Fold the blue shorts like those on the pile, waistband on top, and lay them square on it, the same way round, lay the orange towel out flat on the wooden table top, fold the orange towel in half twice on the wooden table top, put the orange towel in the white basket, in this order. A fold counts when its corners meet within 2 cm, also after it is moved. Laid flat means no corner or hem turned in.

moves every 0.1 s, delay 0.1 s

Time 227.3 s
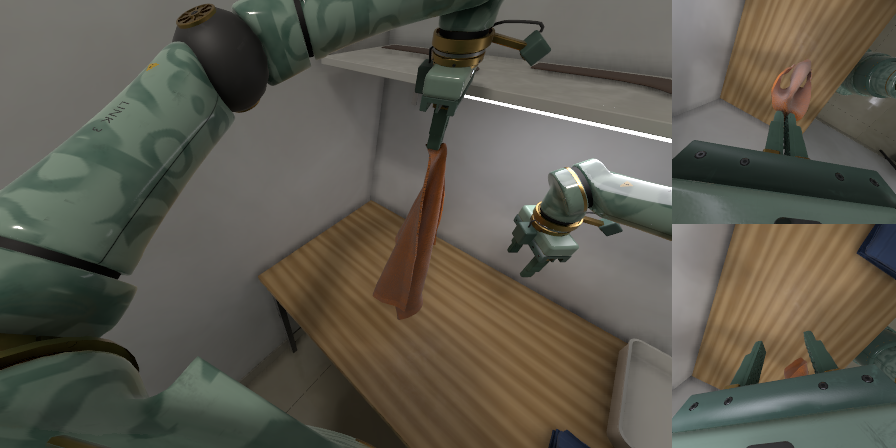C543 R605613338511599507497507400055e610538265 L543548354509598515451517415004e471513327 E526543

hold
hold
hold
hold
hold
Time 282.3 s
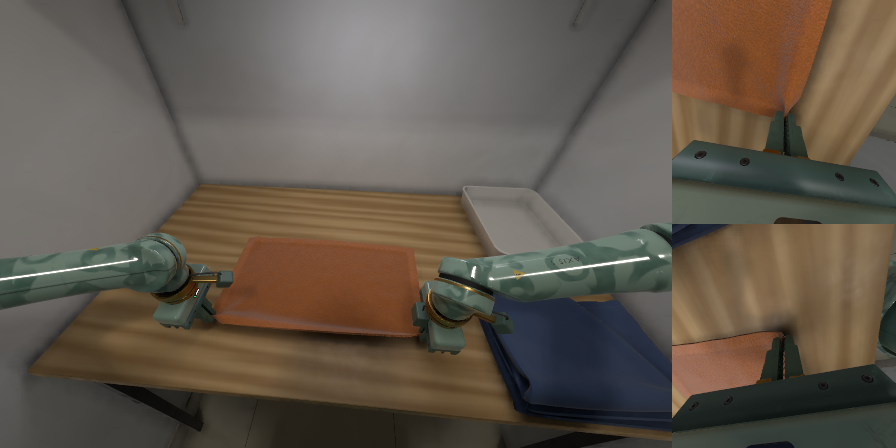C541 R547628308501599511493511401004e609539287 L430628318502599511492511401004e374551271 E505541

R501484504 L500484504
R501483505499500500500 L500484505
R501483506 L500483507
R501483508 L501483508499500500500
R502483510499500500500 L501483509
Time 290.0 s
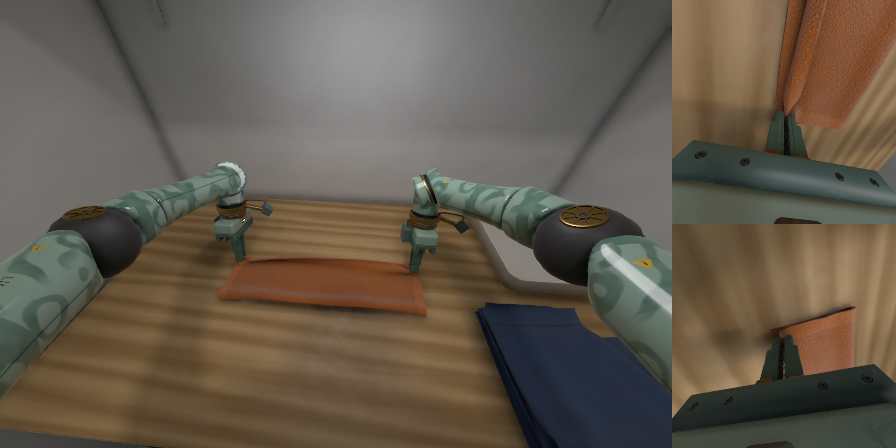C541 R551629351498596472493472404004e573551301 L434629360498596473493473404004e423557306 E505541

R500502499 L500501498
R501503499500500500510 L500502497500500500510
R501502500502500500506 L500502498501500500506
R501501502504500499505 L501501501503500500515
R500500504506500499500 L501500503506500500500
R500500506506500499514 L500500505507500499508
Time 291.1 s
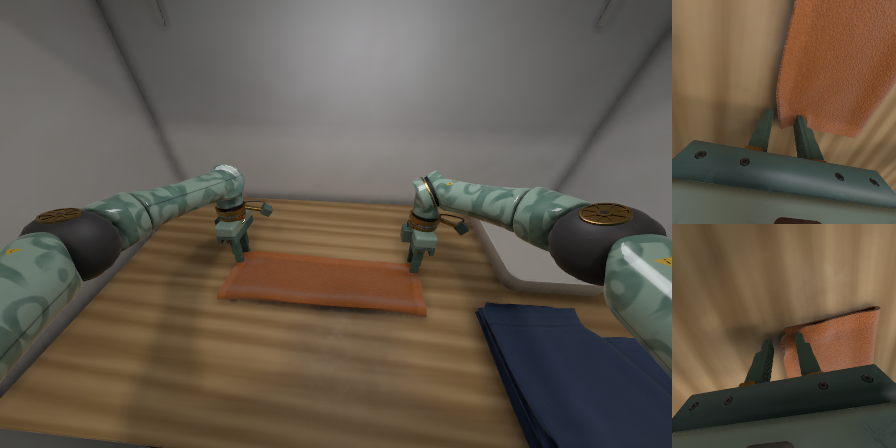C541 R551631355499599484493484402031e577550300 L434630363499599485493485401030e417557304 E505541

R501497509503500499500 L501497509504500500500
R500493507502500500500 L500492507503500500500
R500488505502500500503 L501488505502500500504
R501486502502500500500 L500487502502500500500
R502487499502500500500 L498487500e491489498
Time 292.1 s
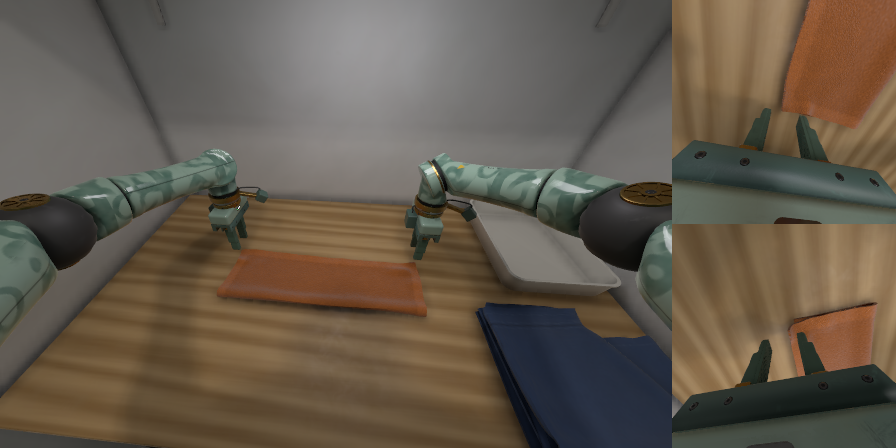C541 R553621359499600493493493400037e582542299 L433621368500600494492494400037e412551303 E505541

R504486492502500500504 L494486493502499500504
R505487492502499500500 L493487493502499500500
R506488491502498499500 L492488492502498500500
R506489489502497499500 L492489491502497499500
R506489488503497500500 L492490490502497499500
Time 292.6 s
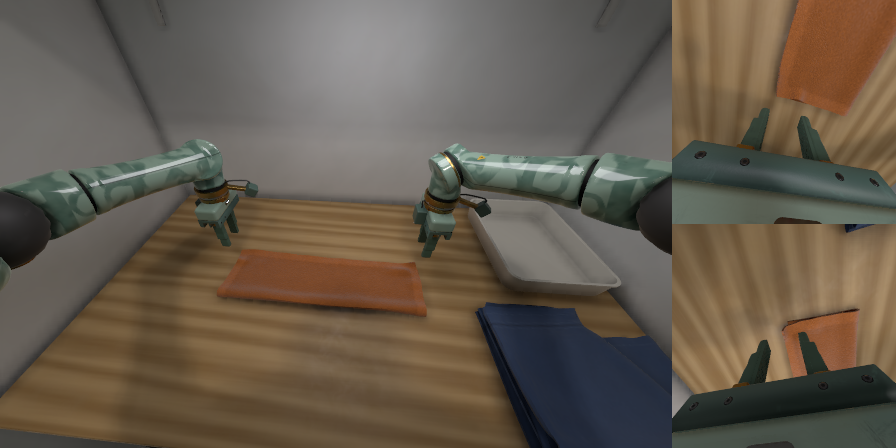C541 R555613355500600498494498400041e591536296 L429613364499600498494498400041e402546299 E505541

R506491488502498500500 L492491489502498500500
R507492488502498500504 L492492489502498500503
R506494489502498500500 L493494490502498500500
R505495490 L494495491
R503497494500499500500 L496497494
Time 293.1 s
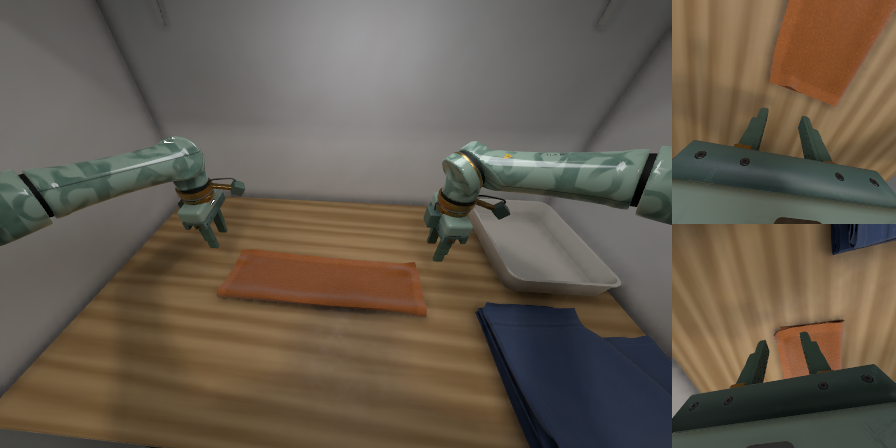C541 R559608349500600503499503400045e600531291 L425608359500600503499503400044e393544293 E505541

R501499497 L498499498500500500500
hold
hold
R498501502 L503501501
R495503504499501500497 L506503504499500500500
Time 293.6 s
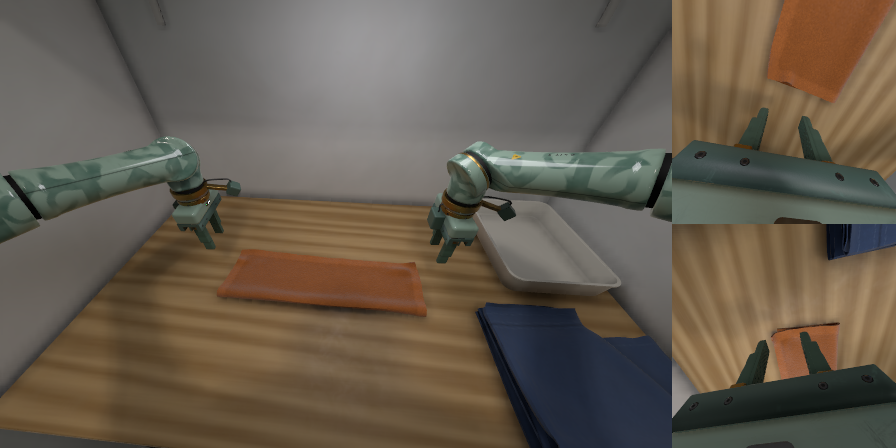C541 R560608347500600503500503400045e602530290 L424608358500600503499503400044e392543292 E505541

R494506506497501500500 L508505507498501500500
R493507507497501500500 L508506507497501500497
R492508507497501500500 L509507507497501500500
R492509506497502501500 L510508508497501500500
R492510507497502501500 L510509508497502500500
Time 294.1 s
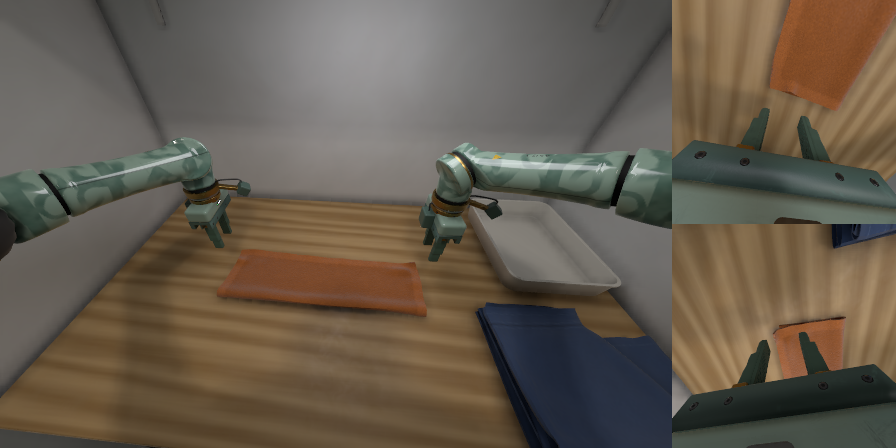C541 R556611351500600498498498400042e595533294 L428611361500600499498499400041e398545297 E505541

R492511507496501500497 L510510507496502501500
R493512506496501500500 L509511506496501501500
R494513505496502500500 L508513506496501500496
R495513504496502500500 L507513505497502500500
R495514503496502500500 L506513503497502500500
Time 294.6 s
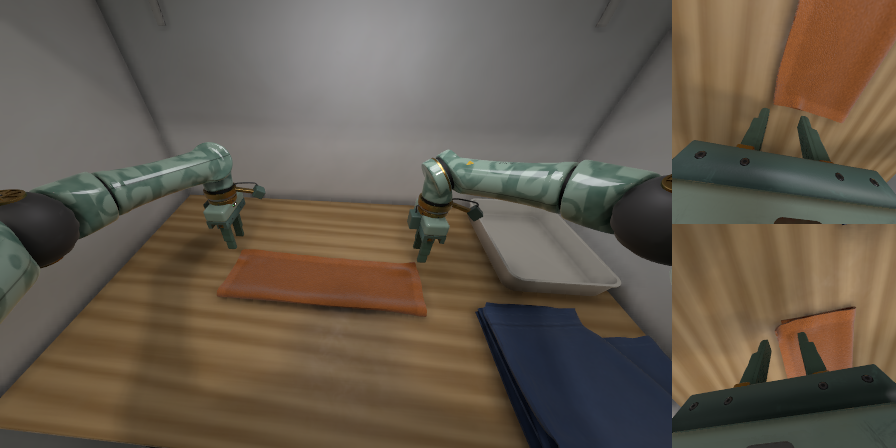C541 R553617354499600491495491401039e585540298 L432617365499600492495492400041e410549303 E505541

R496513502 L504513502497501501500
R498513501499500500497 L503513502498501501500
R499514501 L502513501
R499513501500500500500 L501513501500500500500
R499512500 L501512500
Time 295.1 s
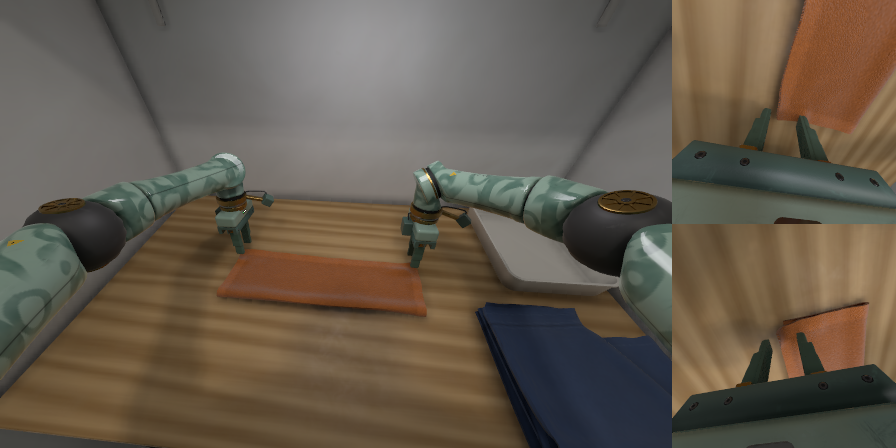C541 R551625355499599486493486401036e578547300 L435624367499599486493486401037e419555305 E505541

R499511500 L502512500
R500510500 L501510500
R500507500 L500508500
R500503500
L500501499
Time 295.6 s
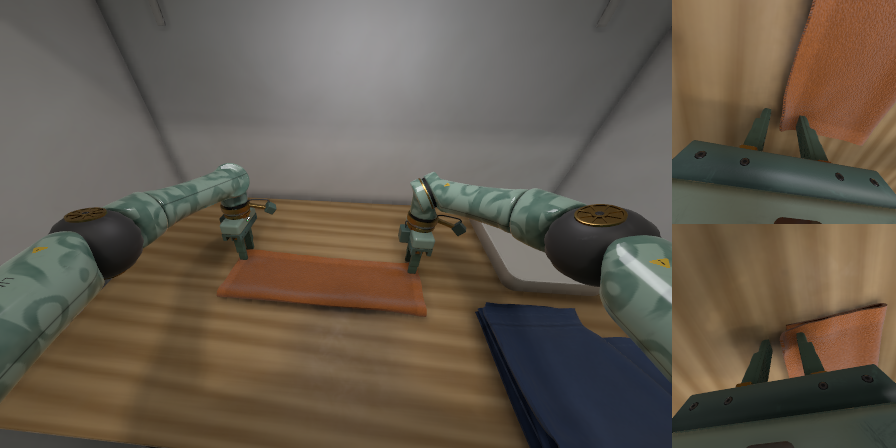C541 R550632356499599486493486401036e576551300 L436631367499599486493486401037e423558306 E505541

hold
hold
R500500498500500500496 L500500499500500500495
R500499498500500500493 L499500498500500500491
R500499498 L499500497
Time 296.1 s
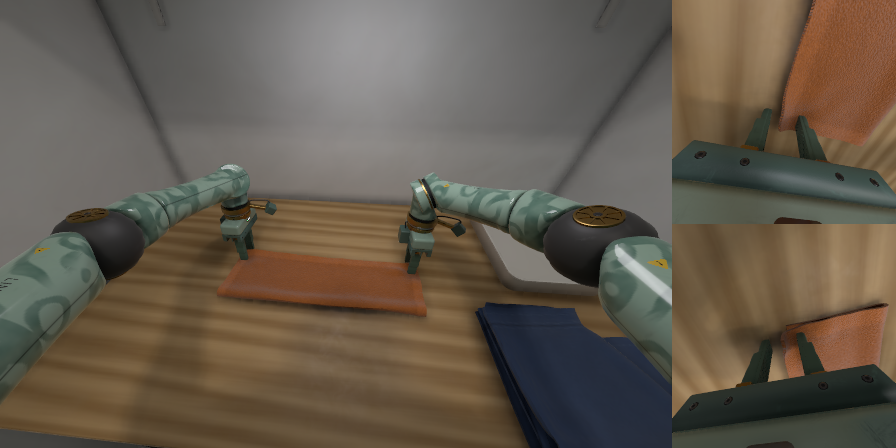C541 R550632356499599486493486401033e576551300 L436631367499599486493486401032e423558306 E505541

R500499498500500500495 L499500497500500500496
R500499497 L500500497
R500499497500501500496 L500500497500500500495
L500500497
R499499498500500500495 L499500497500500500496
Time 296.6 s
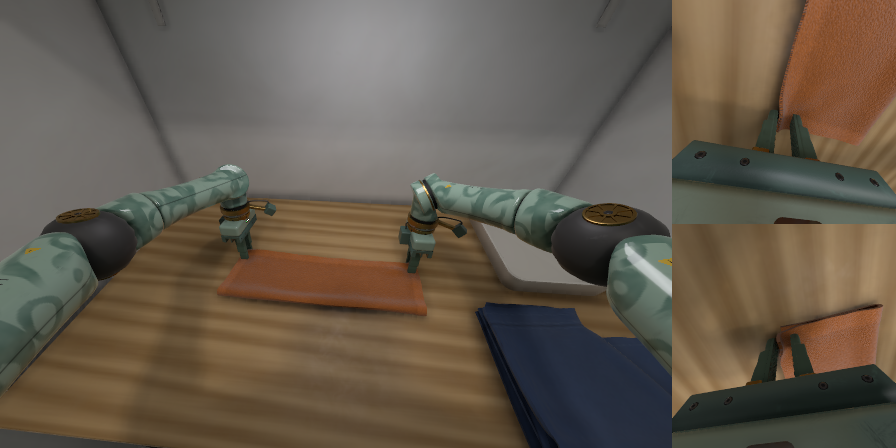C541 R550632354499599486492486401020e578550300 L436631366499599486493486401019e420558305 E505541

R499499497 L499500497e495496499
R500499497500500500496 L500500497500500500496e496496499
R500500497 L500500497
R500500497500500500497 L499500497500500500497
L499501497
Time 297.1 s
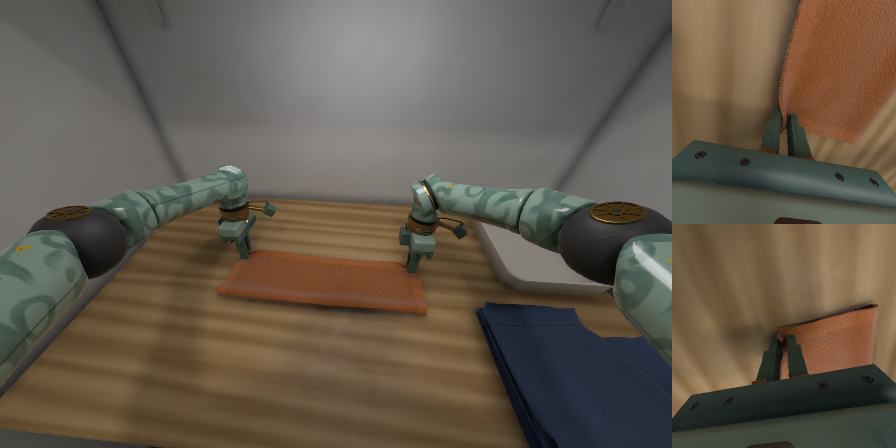C541 R550631353499599486492486401011e579549300 L436631365499599486492486401011e419557305 E505541

R500499498500500500497 L499501497500500500497
R500499497 L500500497
R500501497 L500501497
R500501498 L500501498
R500499499 L500500498
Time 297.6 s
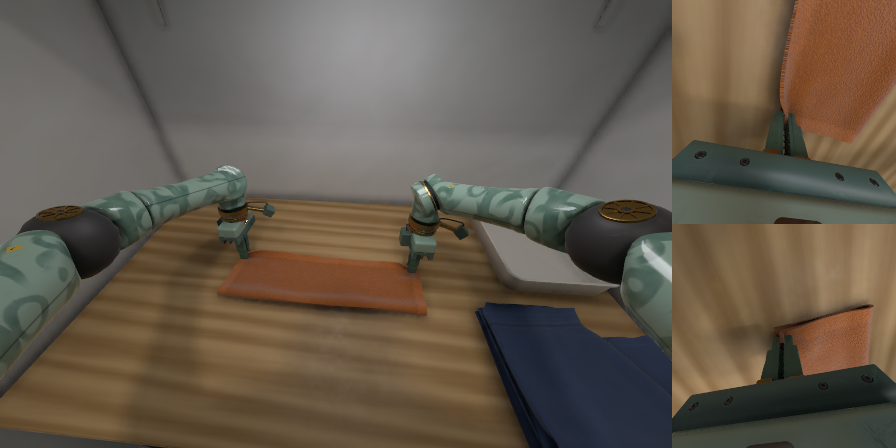C541 R550631352499599486492486401003e581549300 L435630364499599486492486401004e417556304 E505541

R500499499500500500490 L500499498500500500490
R500499499 L500499499
hold
hold
hold
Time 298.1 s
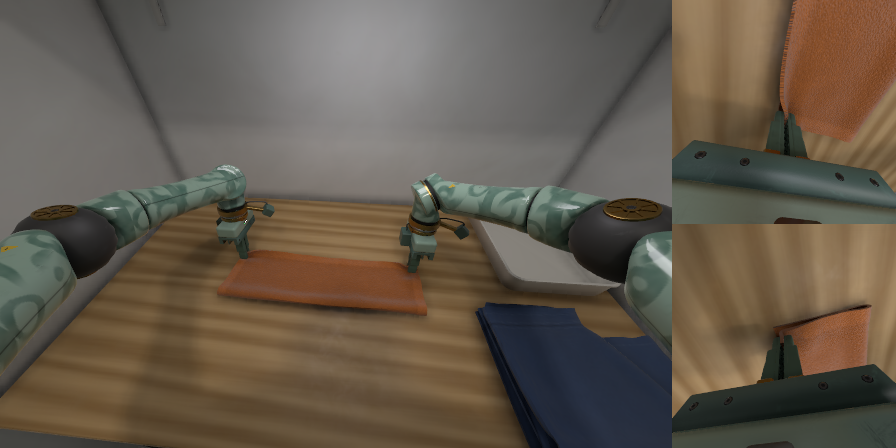C541 R550630352499599486492486401003e581548300 L435630363499599486492486401003e416556304 E505541

R500497500 L500498499
R500495499 L500496499
R500493499499500500500 L499494499499500500500
R500492499 L500492498
R500491498499500500500 L500491498499500500500
R500491496499500500500 L499490497
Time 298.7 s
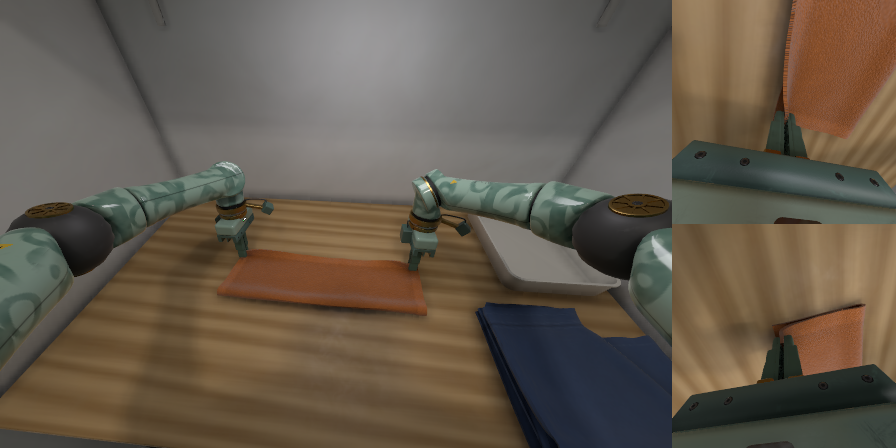C541 R550628352499599485492485401003e581546299 L435628363499599485492485401003e415555304 E505541

R500491496498500500500 L499490496499500500500
R500491496 L499491495498500500500
R500491494498500500500 L499491494
R500491492498500501500 L499491493498500500500
R500491490497500501500 L499491490497500500500
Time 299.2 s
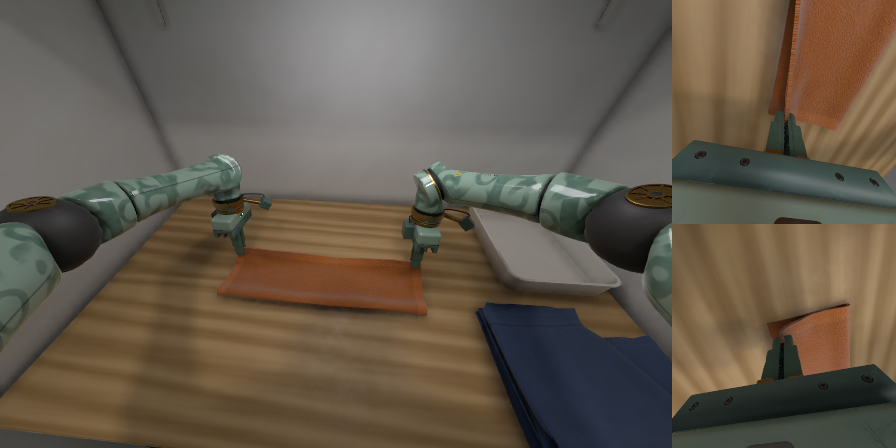C541 R550623350499598483492483402003e583543299 L435622361499599483492483402003e412552303 E505541

R500491488497500500500 L499491488497500501500
R500493489497499500500 L498493489497500501500
R500495491 L498495491497500500500
R500498495497500500500 L499498494497500500500
R500501498497500500500 L500501498497500500500
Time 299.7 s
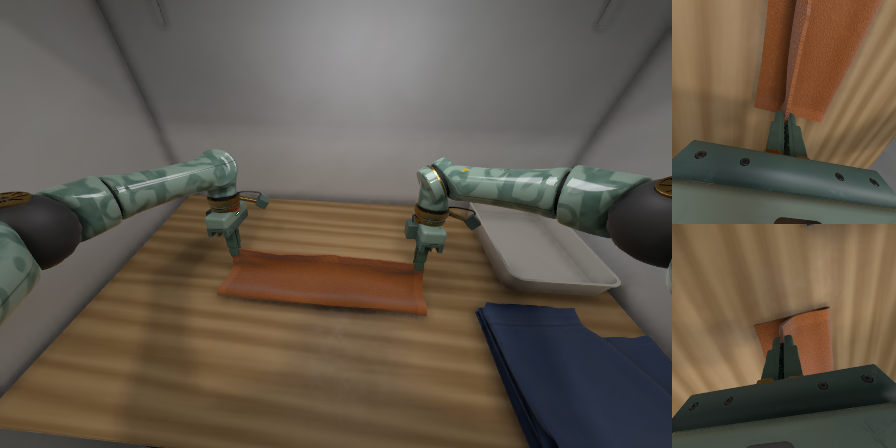C541 R550619345498598478493478403003e587540298 L434619356498598478492478403003e409550302 E505541

R500505500497500500500 L500504500
R500507501 L500507501498500500500
R500508501498500500500 L500508501498500501500
R501508502 L500508502498500501500
R501508502499500500500 L500508503
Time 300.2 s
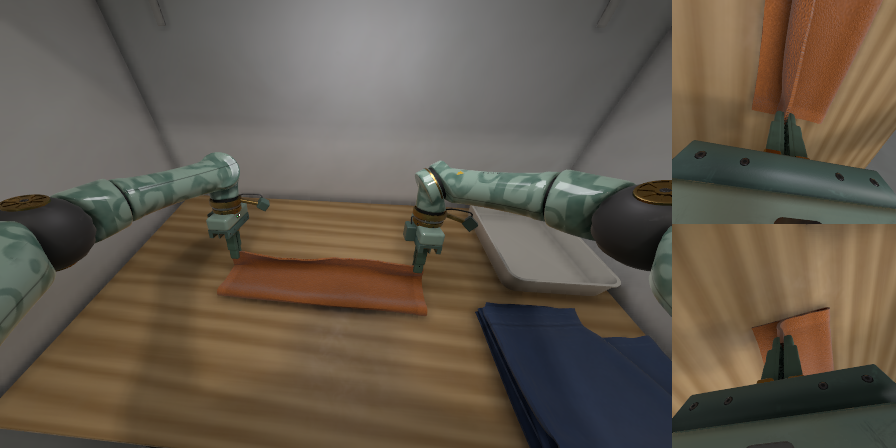C541 R550621345498597474493474404003e583543299 L434621356498597474492474404003e412552303 E505541

R500507502499500500500 L501507503499500500500
R500504501 L500504501
hold
hold
hold
